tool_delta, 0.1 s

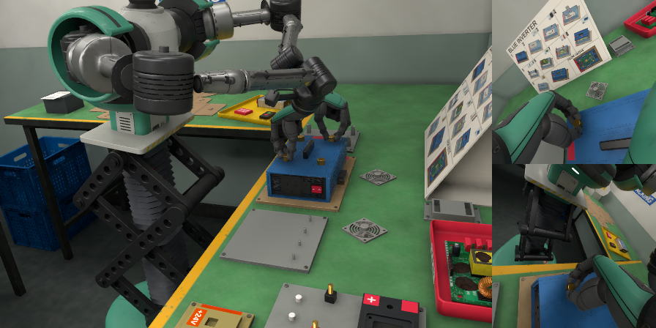R 62 398 935, 0 100 -1, -50 1 86, 8, tips 14 35 124, 24 57 125, 5 59 125, -10 43 56, -22 42 51. L 188 400 1037, 2 100 1, -100 1 7, 9, tips 14 -33 124, 23 -57 125, 7 -58 124, -10 -43 56, -22 -42 51. Base. Camera 492, -3 41 91, 100 8 0

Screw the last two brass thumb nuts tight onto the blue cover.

R500500499500500540492t503524491i497488495m500488494r500500500l501499500 L499501500499500540491t503476491i497513495m499510495r500500500l501500500 B500500500
